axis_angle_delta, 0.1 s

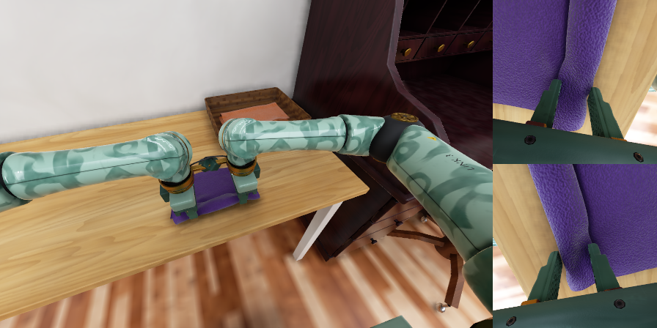R 494 -77 813, 5 2 -100, 100 6 5, 34. L 484 61 812, 6 -1 -100, -100 -6 -5, 34. Base. Head -14 46. Camera 205 -20 1239, 68 -17 -72, -25 -97 0

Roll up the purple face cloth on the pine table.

right position: 0.3 -0.5 1.4; rotation: -0.20 0.98 0.00 1.2; gripper: 4.6
left position: 0.1 0.5 1.3; rotation: 0.24 0.97 0.00 1.0; gripper: 4.0
base: 0.0 0.0 0.0
head: 0.1 0.0
